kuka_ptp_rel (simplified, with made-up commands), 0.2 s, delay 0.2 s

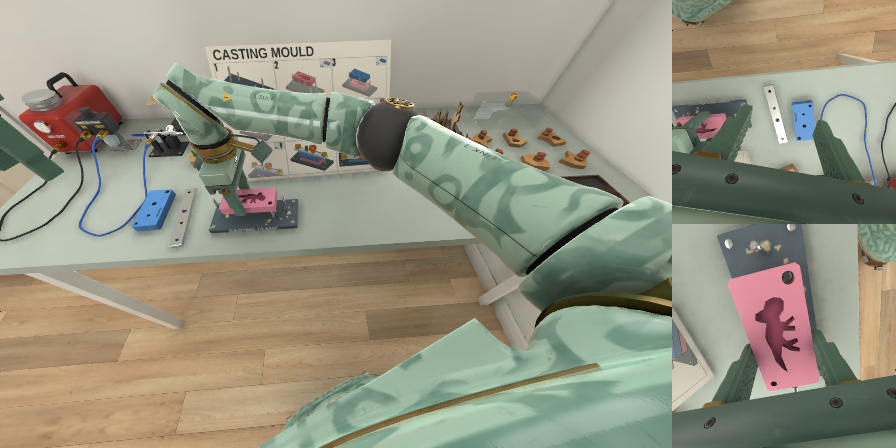R joints 97 2 -79 64 -142 119 -49, 586 9 65, 0 -1 -100, -93 36 0, 55. L joints 123 37 -87 83 154 -135 58, 566 224 250, 0 0 -100, 64 77 0, 65. Torso joints 207. Base. Camera 193 -32 431, 53 -26 -81, -43 -90 0

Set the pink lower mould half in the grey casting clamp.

R: PTP_REL {A1 -0.49, A2 0.12, A3 -0.08, A4 0.15, A5 -0.12, A6 -0.45, A7 0.25}
R: GRIP(45.4)
